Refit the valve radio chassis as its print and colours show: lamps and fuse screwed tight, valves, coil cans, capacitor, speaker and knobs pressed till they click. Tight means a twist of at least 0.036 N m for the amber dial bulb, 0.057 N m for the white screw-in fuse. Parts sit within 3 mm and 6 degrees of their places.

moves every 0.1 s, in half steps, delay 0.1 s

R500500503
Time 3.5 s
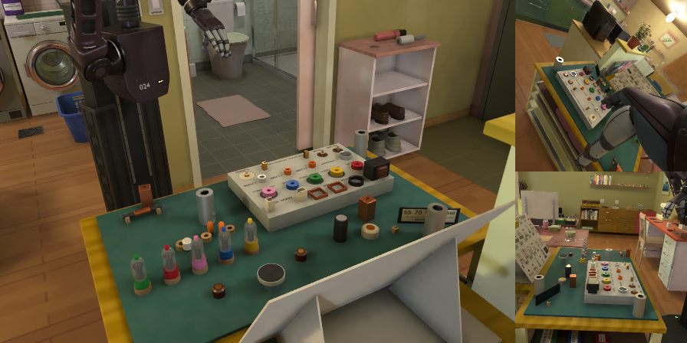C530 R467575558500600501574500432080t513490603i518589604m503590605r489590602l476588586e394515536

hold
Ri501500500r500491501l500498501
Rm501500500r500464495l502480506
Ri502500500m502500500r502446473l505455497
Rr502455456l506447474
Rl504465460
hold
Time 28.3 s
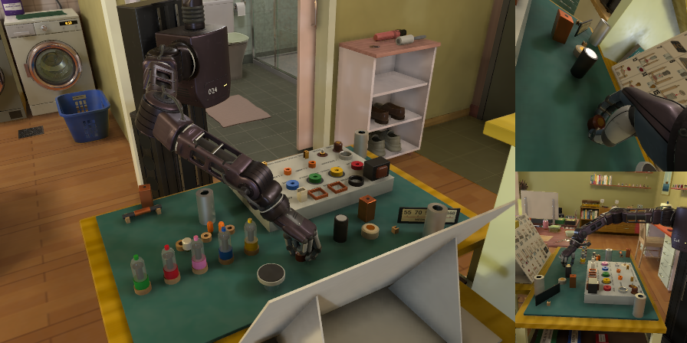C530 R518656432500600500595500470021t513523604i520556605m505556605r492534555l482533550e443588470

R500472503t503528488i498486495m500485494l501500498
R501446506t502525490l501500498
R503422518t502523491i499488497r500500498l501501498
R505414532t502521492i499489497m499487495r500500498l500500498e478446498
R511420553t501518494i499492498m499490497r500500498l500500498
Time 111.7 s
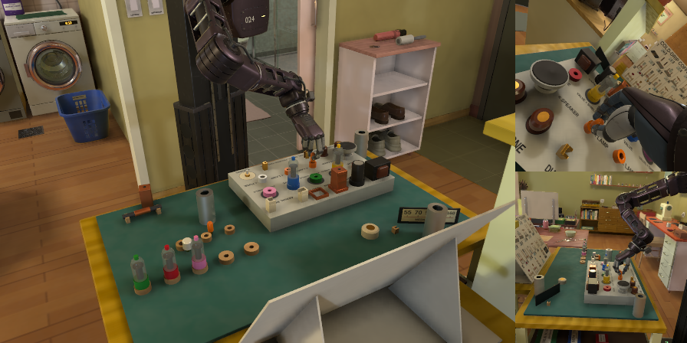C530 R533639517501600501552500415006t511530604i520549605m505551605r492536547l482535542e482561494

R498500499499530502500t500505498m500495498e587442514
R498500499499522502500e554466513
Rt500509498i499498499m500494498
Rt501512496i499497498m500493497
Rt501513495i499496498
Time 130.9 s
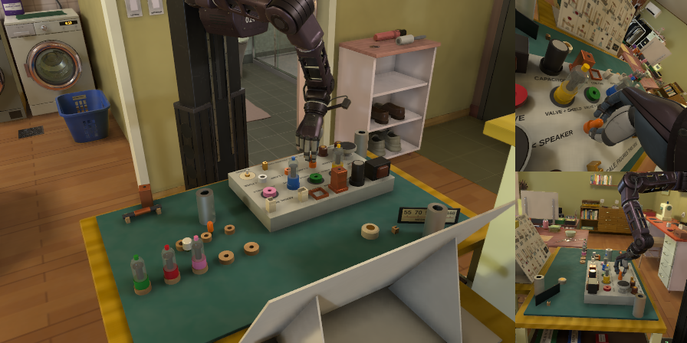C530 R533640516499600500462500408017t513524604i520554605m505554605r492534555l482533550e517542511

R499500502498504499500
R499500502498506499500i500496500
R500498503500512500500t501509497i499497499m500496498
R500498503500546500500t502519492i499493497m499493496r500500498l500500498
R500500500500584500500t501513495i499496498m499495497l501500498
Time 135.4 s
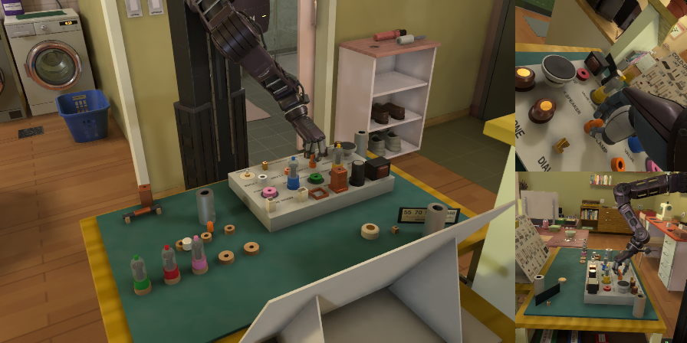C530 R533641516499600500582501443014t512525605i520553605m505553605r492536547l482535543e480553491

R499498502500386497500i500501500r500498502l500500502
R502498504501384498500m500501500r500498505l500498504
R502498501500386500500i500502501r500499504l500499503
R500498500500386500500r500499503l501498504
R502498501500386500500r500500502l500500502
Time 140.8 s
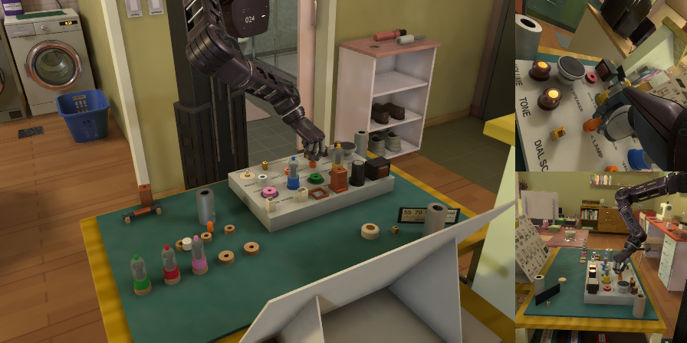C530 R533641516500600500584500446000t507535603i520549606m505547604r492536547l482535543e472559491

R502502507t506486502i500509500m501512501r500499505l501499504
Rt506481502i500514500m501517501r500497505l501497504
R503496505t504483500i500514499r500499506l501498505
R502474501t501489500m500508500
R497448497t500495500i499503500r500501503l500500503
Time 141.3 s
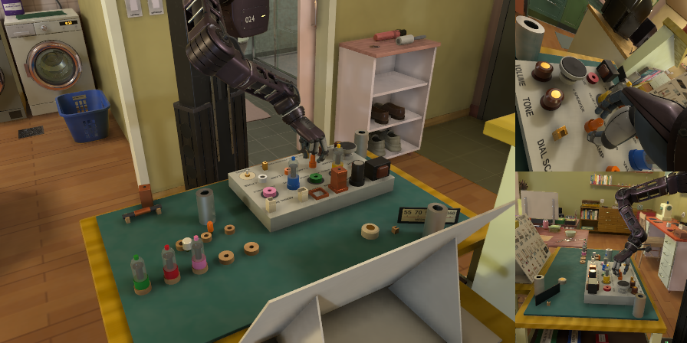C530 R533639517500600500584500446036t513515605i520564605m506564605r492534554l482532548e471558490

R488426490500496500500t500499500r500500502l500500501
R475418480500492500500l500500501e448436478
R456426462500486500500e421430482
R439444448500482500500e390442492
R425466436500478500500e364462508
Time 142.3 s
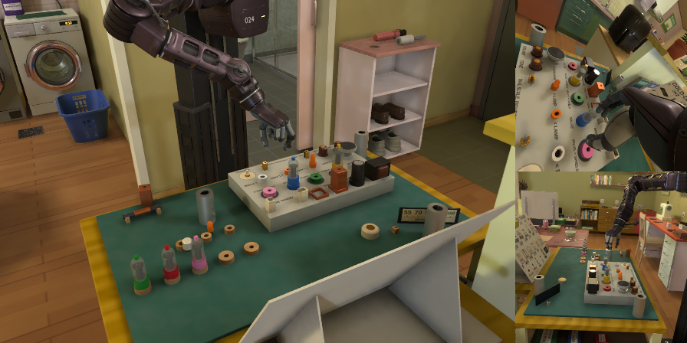C530 R503619490500600500596500473038t512514604i519564606m505565605r492534556l482532550e425538494

R431500439500478500500
R434500441500480500500
R438502444499480502500
R433502443499478502500
R430504440500478500500
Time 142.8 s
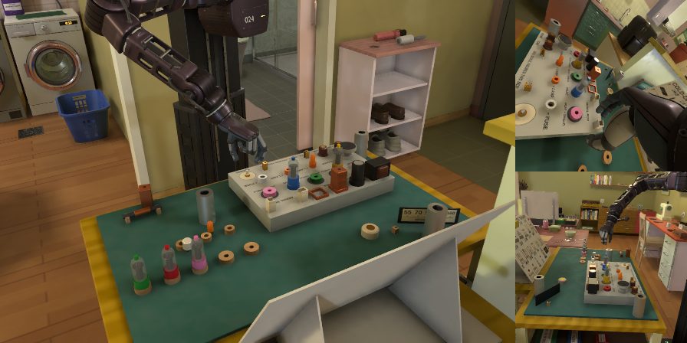C530 R485620474499600500600501491038t512514604i519564606m505565605r492534556l482532550e415537500

R430512437500476500500
R431524439500476500500
R441542446498480499500
R451560455498484499500e548530472
R469566469500488500500e549544478
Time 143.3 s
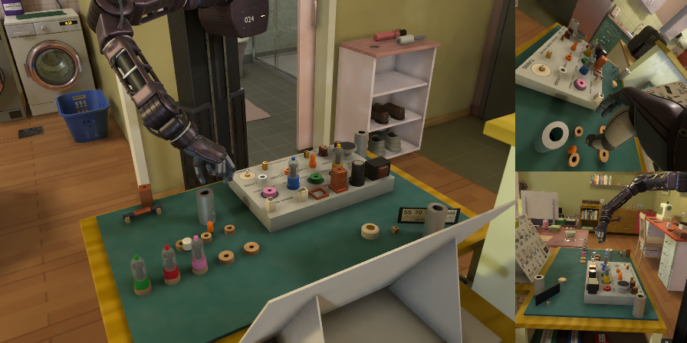C530 R468628459500600500600500509038t512514604i519564606m505565605r492534556l482532550e421540496

R482566480499492502500e537558489
R489564491e528562497
R491560498e522562502
R496546502500500500500
R497524503
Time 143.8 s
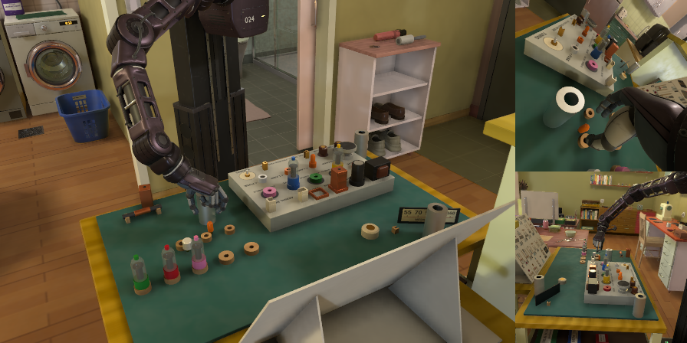C530 R465644456500600500599500513038t512514604i519564606m505565605r492534556l482532550e428554495

hold
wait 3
R502500501
R504498501
R504498501
hold
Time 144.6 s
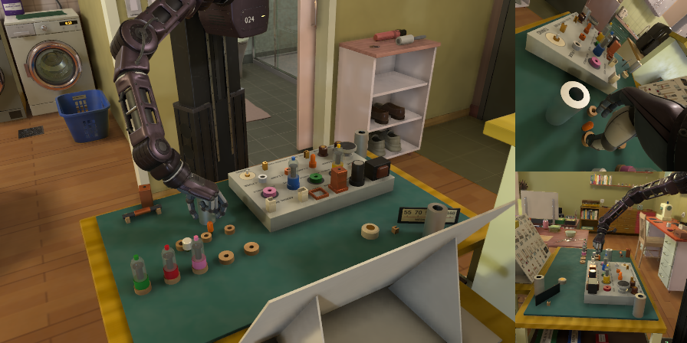C530 R465645456500600500599500513038t512514604i519564606m505565605r492534556l482532550e429555495

hold
R502514504t500504500i500495500m500497500
R505530504t500505500i500494500m500495500
R505536504t500505500i500494500
R503532503t500505500m500495500e514540511
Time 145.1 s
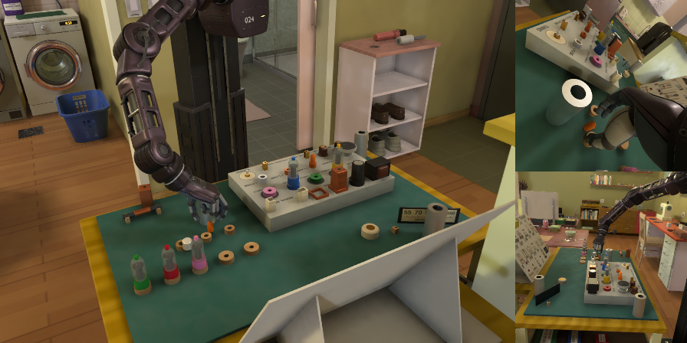C530 R465649456500600500599500513030t513517605i519560606m505562605r492534556l482532550e432559496

R500520503t501510498i500494499m500496499r500500499l500501499
Rt500502500i500499500m500498500r499500500l500501500
Rr499500500
Rr500500501l500500501
Rt500503500i500494500m500496500
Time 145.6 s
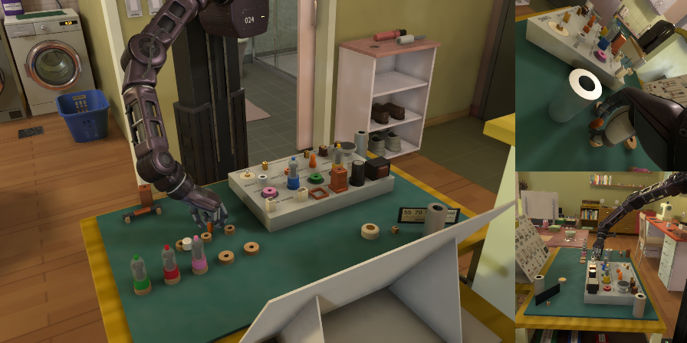C530 R465652456500600500599500513023t513522604i519557606m505558605r491534556l482533550e432563497

Rm500495500
Rt500505500
Rt500504500i500497499m500495500
Rt500504500m500496500
Rt500503499i500497499m500498499r500500499
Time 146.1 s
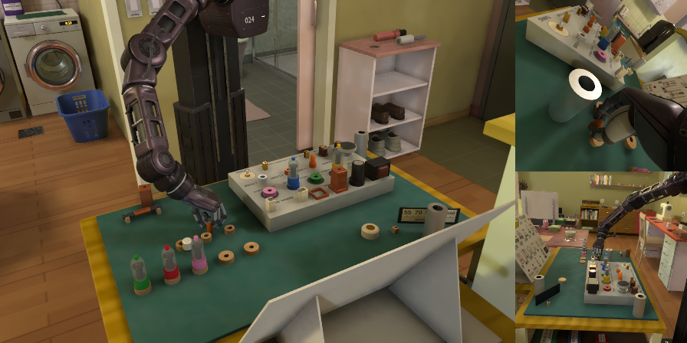C530 R465652456500600500599500513010t513527604i519550605m505551605r492534556l482533550e432563497

Rt501516494i499491497m499493496r500500498l500500498
Rt503526488i498485495m499488494r500500497l501500498
R502494501t503528487i497485494m499487494
R502472504t503525488m500487494r500500498l501500498
R503448505t502521490i497489495m500486493r500500498e463458504
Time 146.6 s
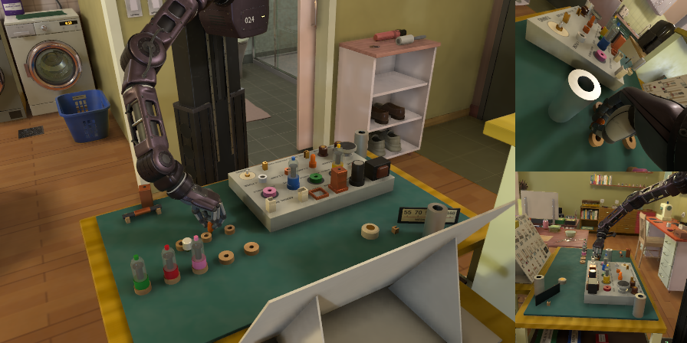C530 R465650456500600500599500513003t513532603i519546604m504551605r492534553l483533548e431561496

R511426515500504500500t502517492i499490496m501489495r500500498l500500498e445446507
R521416522500508500500t502513495i500492497m500491496r500500498l500500498
R536418538500512500500t502510496i499495498m500493497r500500498
R552432553500518500500t501507498i499497499m500494498r500500498l500500498
R566456567500522500500t501504498i499498499m500495498r500500498
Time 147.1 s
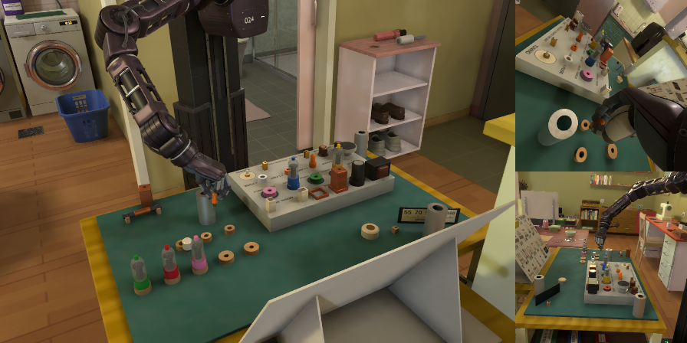C530 R472632463499600499600501504004t513531603i520545605m505551605r492534550l482533545e418544498

R570476573500524500500t501503499i499498499m500496498r500500498l500501498
R565488566501522498500t501503499i499499499r500501498
R554496557501518498500t501506498i499498499m500494497
R548498549501516498500t501512496i499495498m500492497l500501499
R548500549501516498500t502517494i498492497m500490496r499501499
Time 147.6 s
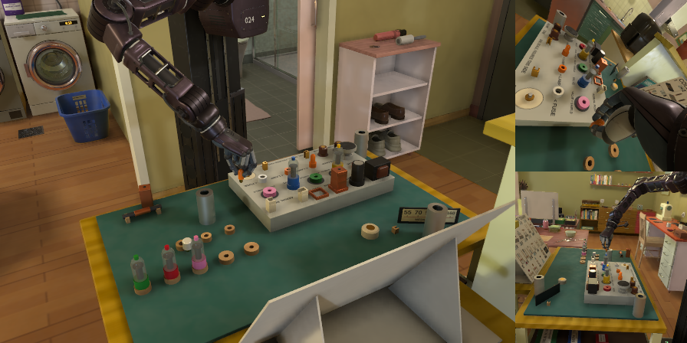C530 R487628478500600500599500487005t513530603i520546604m505550604r492534548l482534543e417542499

R549500551501516498500t502517493
R551500552500516500500t502516494
R551498552500518500500t502514495m500491496r500501500
R563500562500522500500t501512496i499493498m500492497
R573500572500526500500t501511496i499494498m500493497
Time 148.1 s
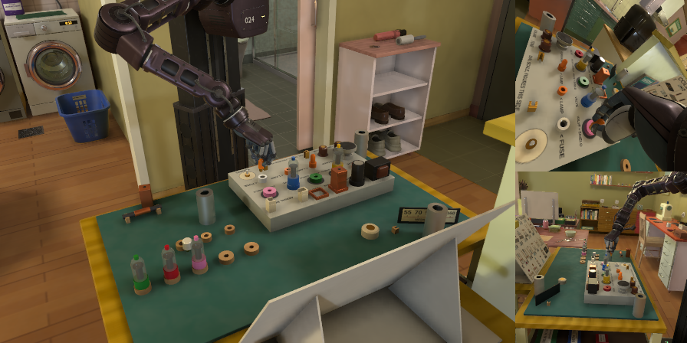C530 R500629492500600500596500472004t513531603i519545604m505551605r491536547l482535543e421549498

R579500577500528500500t501509497i499496498m500494497
R573502572498526499500t501506498i499497499m500495498
R552518553498520499500t501504499i499498499m500496498
R527528530500510500500t501503499
R510522513
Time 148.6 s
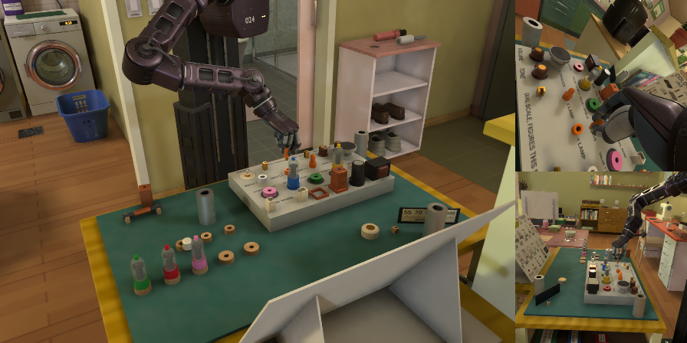C530 R515632507500600500589500454005t513530604i519546605m505551605r491536547l482535543e432567499

R502508504500502500500i500498500
R502502501t501507498i500498499m500495498
R502500501t501509497i499496499m500494498
hold
Ri499497499
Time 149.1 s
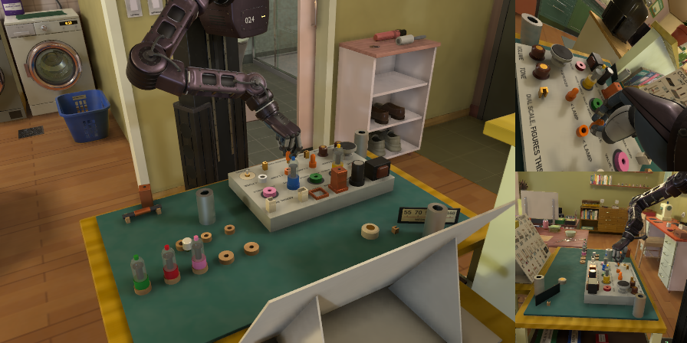C530 R515633507500600500588500453005t513530604i520545605m505550605r491536547l482535543e433569499

R500500500t501508498m500495498
Rt500506498m500496498
Ri499498499
Rt500505498
Rt501505499m500497499
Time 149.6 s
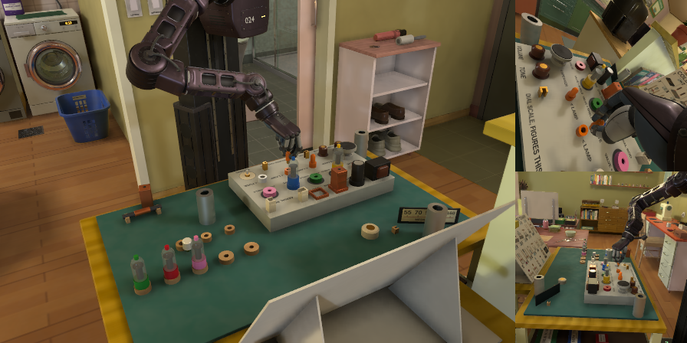C530 R515633507500600500588500453005t513529604i519545605m505550605r491536547l482535543e432568499

Rt501506498m500495498
R502506501t501509497i499496498m500494497
R502514504m500493497
R502520507
R501522506t501510497
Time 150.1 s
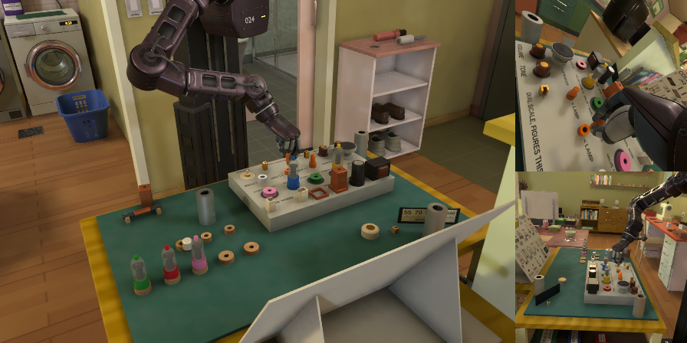C530 R515635508500600500588500453005t513530604i519545604m505550605r491536547l482535543e433570500

R502518504t502511497i499495499
R502512501t502512496
R502508501i499495498
R500508503t501509497i499496498m500494498
R500506503t501506498i499497498m500496498
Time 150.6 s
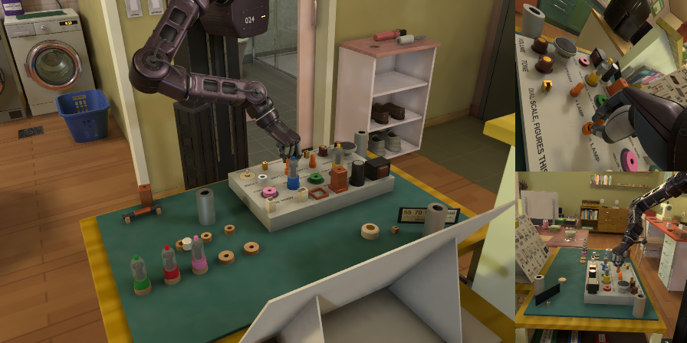C530 R515639508500600500588500453005t513530604i520545605m505550605r491536547l482535543e433572501

Rt500505498i500498499
Rt500504499
Rt500506498m499495498
Rt501510497i499496499m499494498
Re494510511
Re485524524
R502500501m500494497e482534534
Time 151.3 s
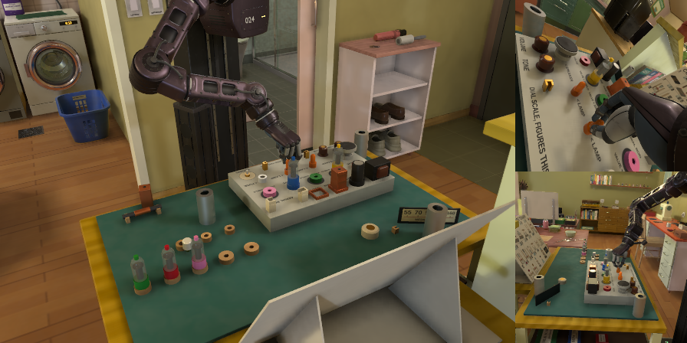C530 R515639508500600500589500453005t513529604i520545605m505550605r491536547l482535543e432574503

Rt500508498i499497499m500495498e483538540
Rt500506498m500496498e483542546
Rt500505499i499498499m501497499e485544550
Rt500504499i499499499e488546552
Rt500503499m500498499r500500501l500500501e493548559
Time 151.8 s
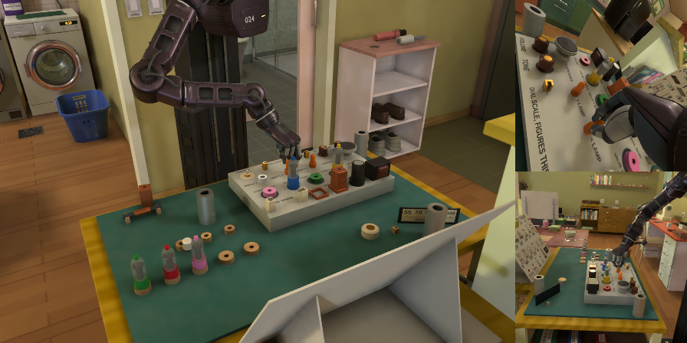C530 R515639508500600500589500454005t513529604i520545605m505550605r491536547l482535543e428585515

R502498501i500499500m500498499r500499502l500499502e498548563
Ri500499500e504548568
Rt500506499i500498500m500496499e510550573
R500500500t500507498e512540564
R501502498499502502500i499498499r500501499l501501499e510524539
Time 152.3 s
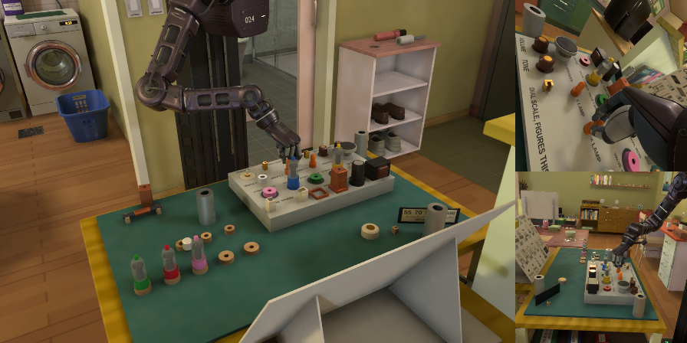C530 R515639508500600500589500453006t513529604i520545605m505550605r492535549l481534545e429597532

R501502498499518502500t499504499m500497499
R501502498499548502500t499502499i499499499m500498499r500501500l501500500
R500502497500574500500m500499499r500499501l500499501
R500502500500584500500t499501499i500499500r500499502l500499502
R500502500499568502500t499504499m500498499r500499502
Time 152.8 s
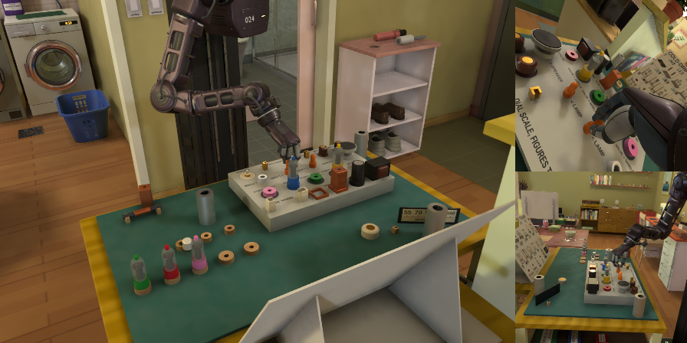C530 R515639508500600501566500424007t514528604i520546605m505550605r492535549l482534545e438606549

R500500500499536502500t499508498i499496499m500495498r500500501
Rt500512496i499494497m500493497r500501499l500501499
Rt500511497i499494498r500500498
Rt500509497i499495498m499494498r500500498l500501498
Rt500505499i499498499m499497499r500500499l500500499
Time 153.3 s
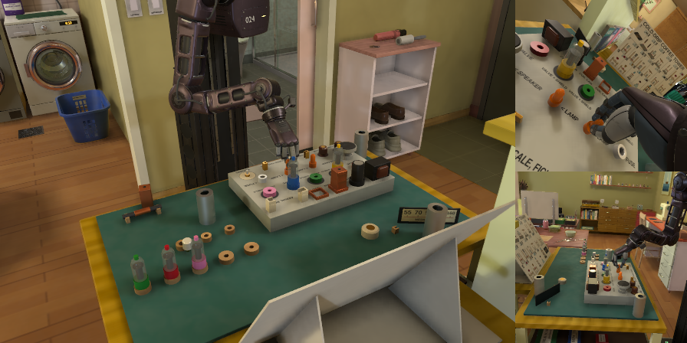C530 R515640508500600500546500411005t514529604i520546605m506550605r492535549l482535545e443608554

R498500499500496500500t500501500i499500500m500499500r500500501l500499501
R498502499500476500500t500498500i500502500m501502500l500500501
R498502499500436500500t499496500i500504500m501505500l500500501
R500500500500402500500
R502500501500386500500m500502500
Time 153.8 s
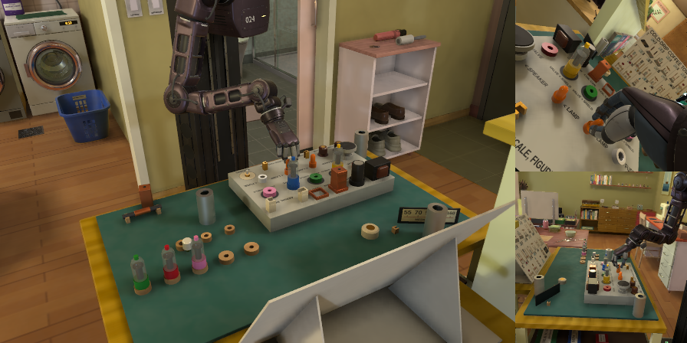C530 R515640508499600500569500428011t514526604i520549605m506553605r492535550l481534545e434603542

R503500503501386498500t500500499
R502498504501386498500t500501500
R500498503501388498500t500501500i500503500r500500501l500500501
R498498499501388498500t500499500i500504500r500500502l501499502e529434408
R500498497501388498500m499501500r500500503l501499503
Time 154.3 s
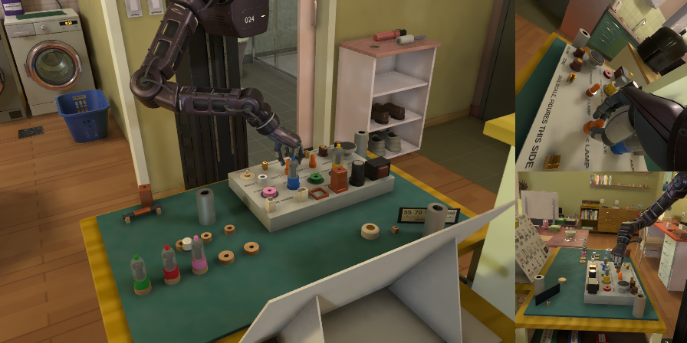C530 R515640508499600499598501518014t513526604i520552605m506554605r492535550l481534546e430583511

R503496500501386498500t499498500l500500502
R503496503501388498500l500500501
R503496503503386500500r500500502l500500501e590482460
R503496503502390501500e593464452
R502496501500394500500l500500501e593450452
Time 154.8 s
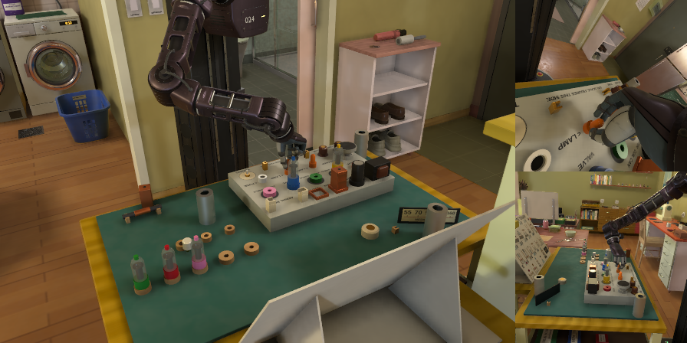C530 R515640508500600500538500592017t512524604i520554605m505555605r492535554l482533548e451578500

R500498503500410500500r500499501l500500501e585446459
R498498499500446500500
R498498499499480502500
Rl501499501
R499498504500500500500
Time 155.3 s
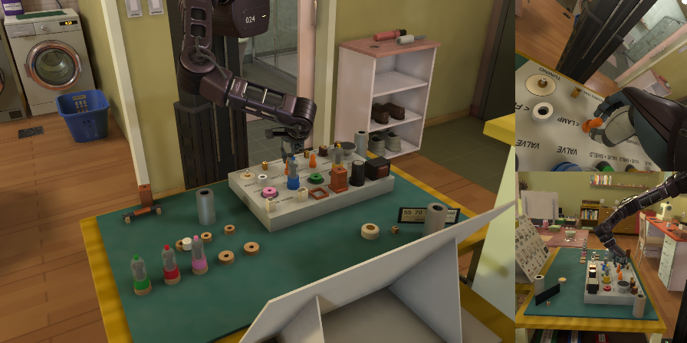C530 R515640507500600500487500599017t512524604i520554605m505555605r492534555l482533549e462571495

R500500503t500504500i500496500m500496500e501494496
R502500501500502500500e499490494
R500498500500504500500i500496500m500496500e499490494
R499498502500506500500t500501500i499500500m501500500e498492496
R499500502500516500500t501512496i499494498m500495498r500500499l500500499e492486494
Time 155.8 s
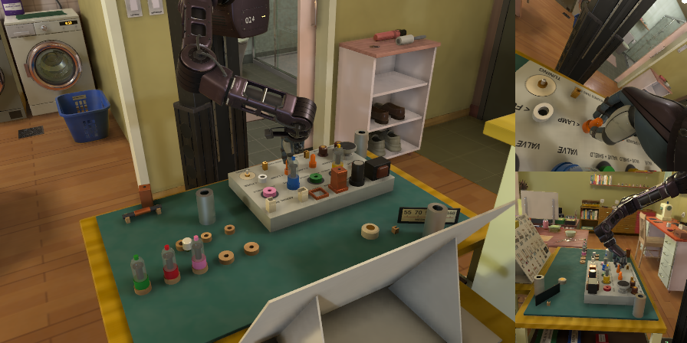C530 R515640507500600500488500599010t512527604i520551605m505551605r492534555l482533550e462569494

R500500503500550500500t503525489i498488495m499488494r500500497l500500498e466480491
R500500500500588500500t505532483i498483493m499484492
R499498502500608500500t504529485m499488494l501500498
R497498503500608500500t504527487i496485494m499490495r500500498l501500498
R496498505500602500500t504523489i494489495m498490495r500500498
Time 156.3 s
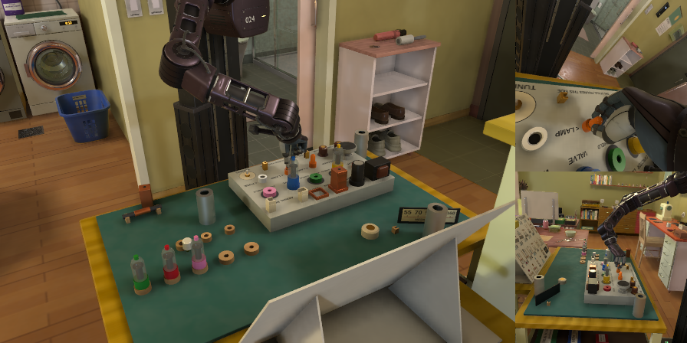C530 R516640507500600500549500587002t511532603i523548604m505546603r492534553l483533548e447565494

R499498507500596500500t506515494i495492497m501499500r500500498l500500498
R502500507500590500500t505509496i497492497m501503501r500500498l500500498
R502498510500582500500t503505498i498493498m501506503r500500498e455512520
R504498511501580498500t501502499i498495498m501508503r500500498l500500498e451540538
R504500508501584498500t501502500m501509504r500501498l500501499e455556549
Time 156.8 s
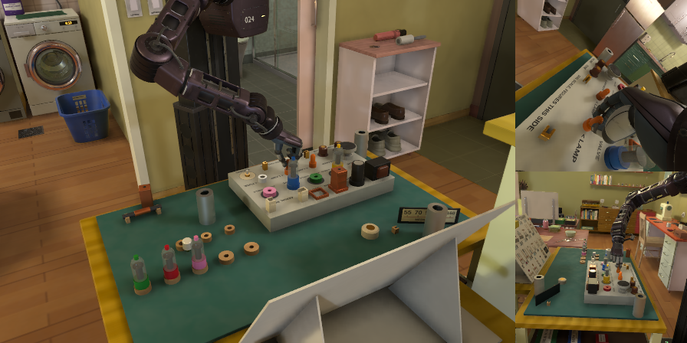C530 R515640507499600500597501525003t513531603i520551605m505543602r492534550l482533545e434566498

R504500508500592500500t501504499m501508503
R503498505497600500500t502509497i499493498m500501500
R503498500497606500500t503515494i499492497m500492496r499501499l500501499
R503498497498592499500t503517493i499492497m499489495
R501498498498566499500t503519492i499492497
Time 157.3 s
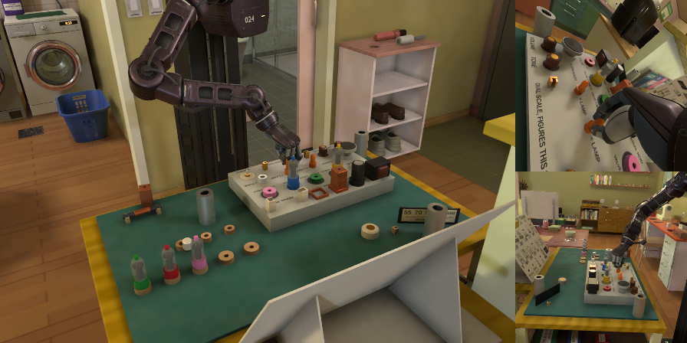C530 R515640508500600501583501444006t513530603i519548604m505550605r492535548l482534544e430584513

R501498498497542500500t503520492i499491497r500501499l500501499
R501498498497534500500t502520492m500490496
R501498498497534500500t501519492
R504496498499532502500t500517493i498493497m500492496
R508496499500530500500t499511496i498496498m500495497e524566594
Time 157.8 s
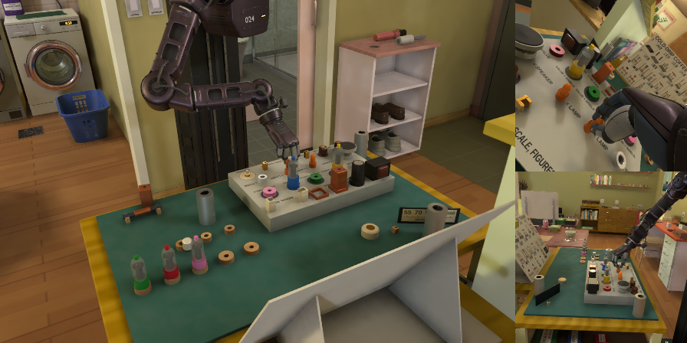C530 R515640508500600500557500418005t514530604i520547604m505549605r492536547l482535543e435593521

R501498498500522500500t499506499i499499500m500498499e517568612
R496500499t500507498i500503501
Rt500507498i500501501
Rt499506498
Rt499505499r500500501
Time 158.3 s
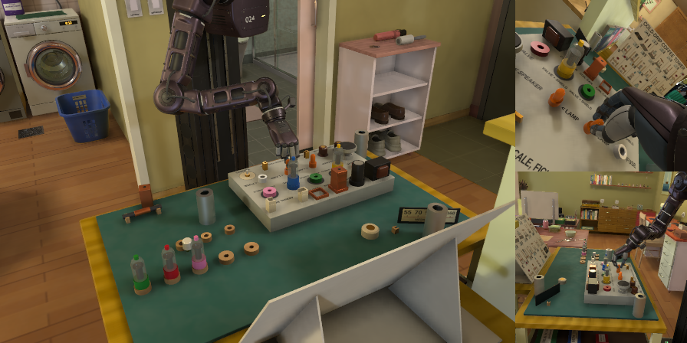C530 R515640508500600500546500411007t513529604i519548605m505550605r492536547l482535543e437601535

R500500500499498502500t499502500m500499500r500500501
R500500500499494502500t499500500i500500499m500501500r500500499
R500500500500460500500t499498499i500502499m500504500r500500499
R500502500500420500500t499497500i500504500m500505500
R499502502500396500500t499498499
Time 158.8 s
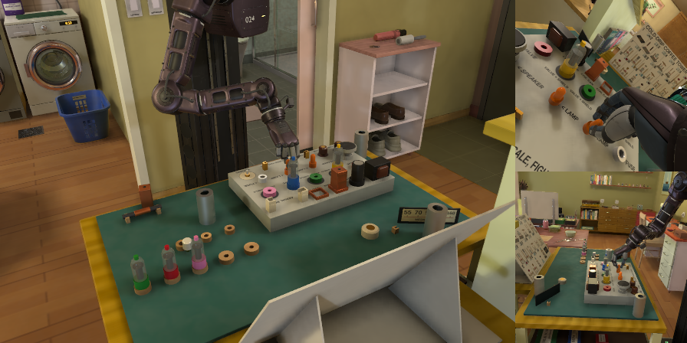C530 R515640507500600500561500421011t514526605i519549604m505551605r492536547l482535543e431596528

R500500503500386500500i500502500
R502500504502388501500t500499500i500501500r500500501l500500501
R500500503502392501500i500501500r500499505l501498502
R500498500503398500500i500502501r500499504l500499504e533414416
R498498499501404498500l500498505e544428430
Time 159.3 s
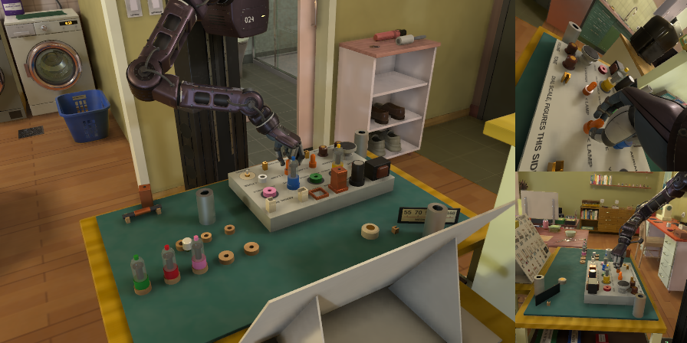C530 R515640508499600499600501505016t513524604i519553605m505555605r492535549l482534544e431573503

R498498496501404498500r500498503l500499504
R500498497500396500500r500498503l501499503
R502496501503390500500
R503496503503388500500r500500502l500500502
R503498503501388498500l500500501e590506488
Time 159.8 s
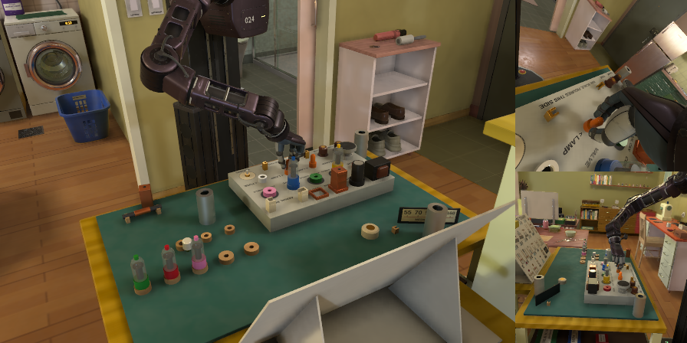C530 R515640507500600500557500582017t513524605i520554606m505555605r492533553l482533549e447571497

R502500504500388500500e600484482
R500498503499404502500r500501501e589470480
R500498500499446502500
hold
hold
